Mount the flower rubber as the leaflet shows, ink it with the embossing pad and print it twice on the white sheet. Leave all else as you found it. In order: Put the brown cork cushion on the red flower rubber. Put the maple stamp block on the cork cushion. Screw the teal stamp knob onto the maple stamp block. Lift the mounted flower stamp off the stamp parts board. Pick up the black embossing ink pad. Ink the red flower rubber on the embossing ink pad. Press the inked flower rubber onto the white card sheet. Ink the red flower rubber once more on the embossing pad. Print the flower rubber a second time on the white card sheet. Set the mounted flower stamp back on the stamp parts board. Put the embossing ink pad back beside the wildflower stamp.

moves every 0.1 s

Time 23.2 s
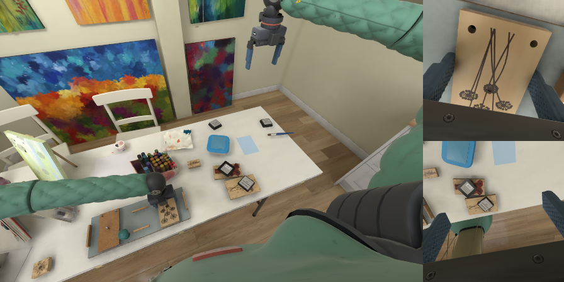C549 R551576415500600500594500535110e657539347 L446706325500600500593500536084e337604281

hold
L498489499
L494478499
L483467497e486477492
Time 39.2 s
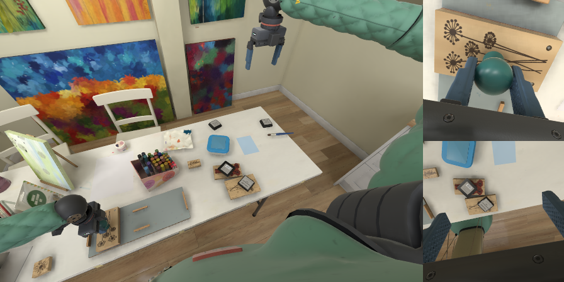C549 R551576415500600500594500535110e657539348 L388692297500600500463500593039e312582212

L500496499
L500494499
L500495499
hold
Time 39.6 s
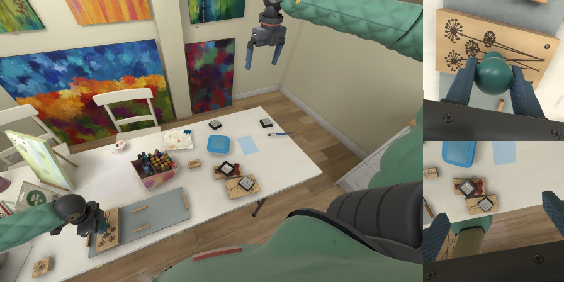C549 R552576415500600500594500535110e657539348 L388691297500600500463500593039e312581212

L500498499
hold
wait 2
L500502500
L499504501
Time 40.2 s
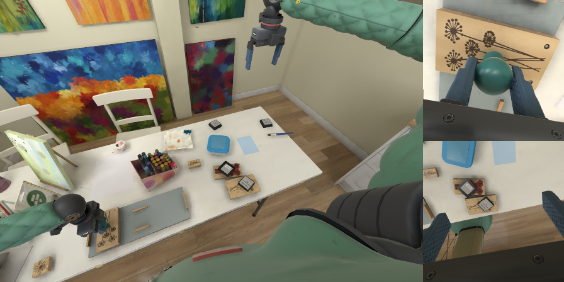C549 R552576415500600500594500535110e657539348 L388691297500600500463500593039e312581212

L499505501
L500505500
L500503499
hold
